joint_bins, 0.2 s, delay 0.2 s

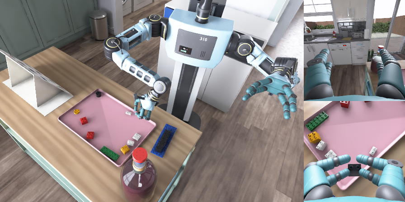R joints 82 34 -99 110 -122 103 44, 467 -176 858, 28 -44 -85, -84 -54 1, 10, tips 19 -15 107, 19 11 107, -19 18 110, -19 -18 110. L joints 13 63 18 132 -121 49 -71, 528 292 1214, 95 -30 -7, -30 -95 -6, 112, tips 19 66 131, 19 -66 131, -19 -66 131, -19 66 131. Torso joints 652. Base. Camera 1054 50 1660, -65 -17 -74, -32 94 6

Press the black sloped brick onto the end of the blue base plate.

129 111 124 124 120 110 99 22 128 128 128 128 128 128 128 128 128 128 128 128 128 128 128 128 128 128 128 255 128 128 128 128 128 128 128 128 128 128 128 128 128 128 128 128
